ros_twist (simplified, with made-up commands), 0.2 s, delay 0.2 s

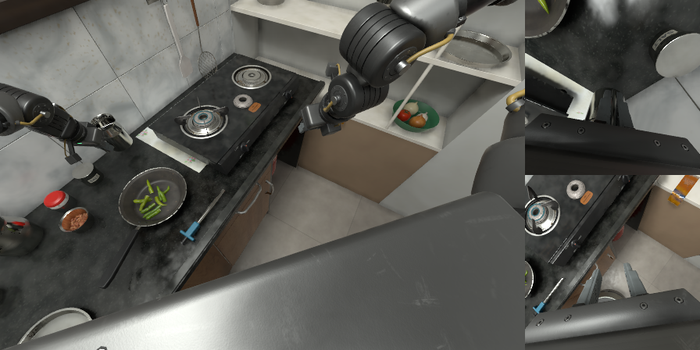R 469 -265 275, 50 1 -87, 1 -100 0, 40. L 730 373 109, 32 -11 -94, 33 94 0, 8. Base. Head -17 58. Camera 117 -20 680, 51 -16 -85, -29 -96 0

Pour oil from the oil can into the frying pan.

right_twist: {linear: {x: 0.000, y: 0.000, z: 0.000}, angular: {x: 0.00, y: 0.00, z: 0.00}}
right_gripper: {position: 0.040}
left_twist: {linear: {x: -0.046, y: -0.028, z: 0.140}, angular: {x: 0.02, y: 0.02, z: -0.29}}
left_gripper: {position: 0.000}
cmd_vel: {linear: {x: 0.000, y: 0.000}, angular: {z: 0.00}}
head: {pan: 0.00, tilt: 0.00}
